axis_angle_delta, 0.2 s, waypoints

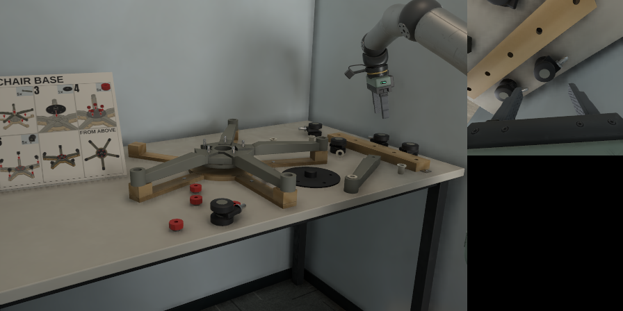R 498 -500 122, -17 -11 -98, 56 -83 0, 75. Camera 75 974 427, 54 -79 -30, -82 -57 1

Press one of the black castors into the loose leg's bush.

position: -0.4 -0.1 -3.0; rotation: 0.00 0.00 1.00 10.5
